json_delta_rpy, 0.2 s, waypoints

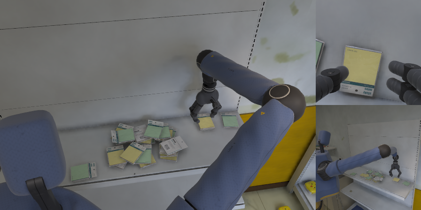R 891 -195 79, 1 0 -100, -61 80 0, 63, tips 0 -44 177, 15 42 178, -15 42 178. Base. Camera -138 -337 1082, 69 27 -67, 35 -94 -1

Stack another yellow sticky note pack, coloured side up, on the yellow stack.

{"arm": {"position": {"x": -31.7, "y": 14.8, "z": 9.7}, "rotation": {"roll": -0.1, "pitch": 0.5, "yaw": 14.5}, "grip": 0.42, "thumb": {"thumb_x": 0.0, "thumb_y": -0.3, "thumb_z": 0.0}, "index": {"index_x": 0.0, "index_y": 0.1, "index_z": 0.1}, "middle": {"middle_x": 0.0, "middle_y": 0.3, "middle_z": 0.0}}, "base": {"forward": -0.1, "left": 0.2, "turn_left": 0.0}}
